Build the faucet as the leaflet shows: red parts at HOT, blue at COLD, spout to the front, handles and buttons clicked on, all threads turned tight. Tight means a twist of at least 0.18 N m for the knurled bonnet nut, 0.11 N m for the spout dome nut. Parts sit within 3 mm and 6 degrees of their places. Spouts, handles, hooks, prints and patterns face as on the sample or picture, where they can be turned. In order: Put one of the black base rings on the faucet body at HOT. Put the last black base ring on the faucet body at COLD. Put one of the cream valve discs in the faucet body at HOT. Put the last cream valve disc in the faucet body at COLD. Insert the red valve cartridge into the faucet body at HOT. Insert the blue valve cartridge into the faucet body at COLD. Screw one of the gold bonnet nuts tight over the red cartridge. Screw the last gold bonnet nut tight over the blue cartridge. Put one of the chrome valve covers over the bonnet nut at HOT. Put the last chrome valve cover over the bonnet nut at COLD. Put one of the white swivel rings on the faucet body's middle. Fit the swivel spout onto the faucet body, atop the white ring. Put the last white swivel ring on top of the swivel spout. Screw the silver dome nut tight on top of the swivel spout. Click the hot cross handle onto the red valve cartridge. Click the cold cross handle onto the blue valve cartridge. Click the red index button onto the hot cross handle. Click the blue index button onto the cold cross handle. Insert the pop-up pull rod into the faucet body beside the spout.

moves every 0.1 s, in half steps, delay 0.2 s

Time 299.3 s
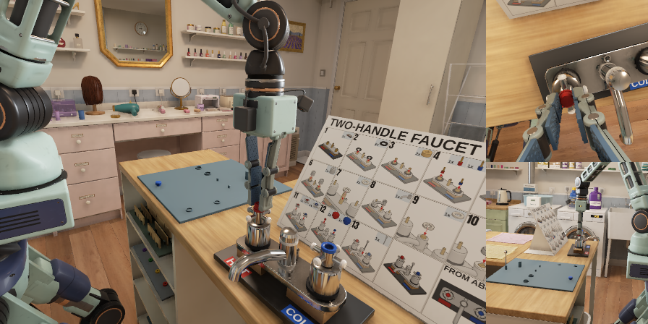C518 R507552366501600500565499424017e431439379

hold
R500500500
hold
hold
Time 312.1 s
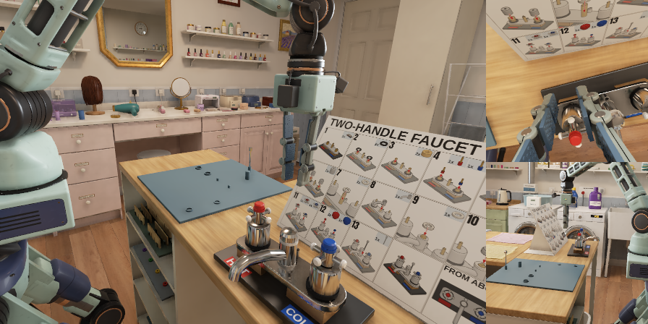C518 R524544385500600499565500424028e441445386

R482502609
R481502607
R481502612
R481504612
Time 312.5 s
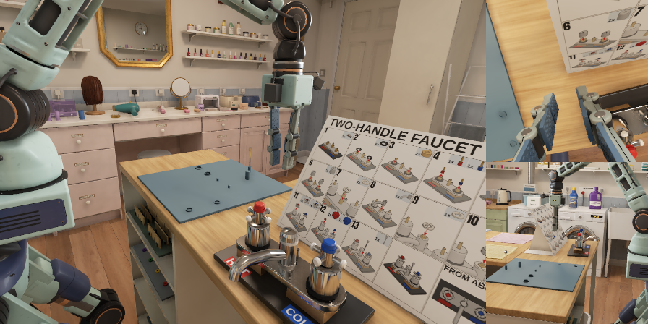C518 R519544409500600500565499424028e438444394

R480504610
R480504610
R481506607e499516549
R482510609
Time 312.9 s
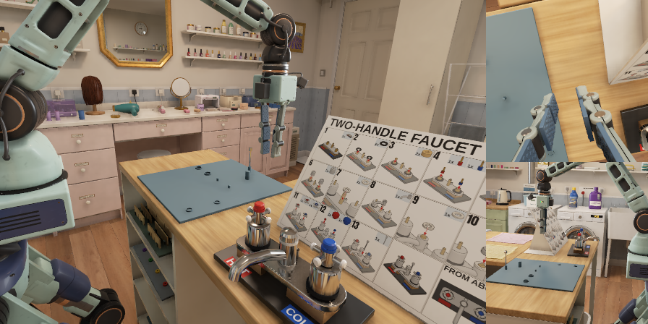C518 R515545433500600499565499424028e437446403

R482510609
R481512607
R482514609
R482518609
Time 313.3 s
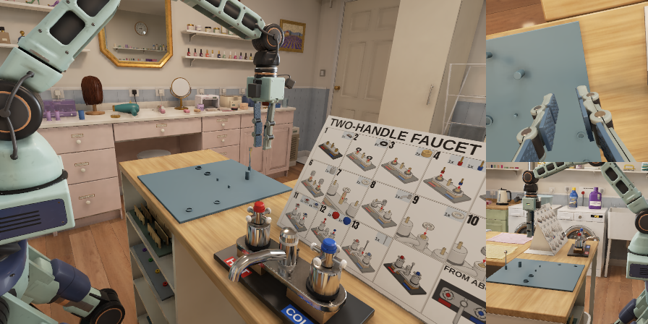C518 R510547457500600499565499424028e438451415

R482520609
R482518606
R482518599
R486518572
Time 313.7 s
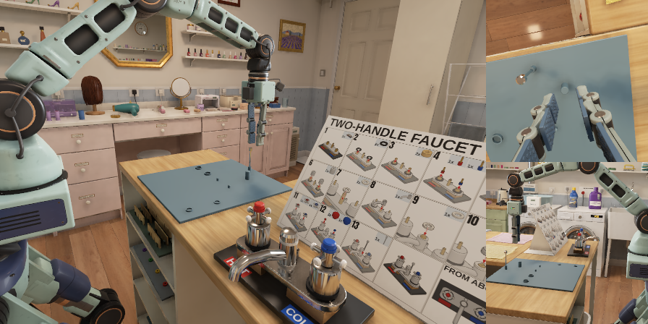C518 R506551480500600499565499424028e440461427

R494518541
R498510516503500501500
hold
hold
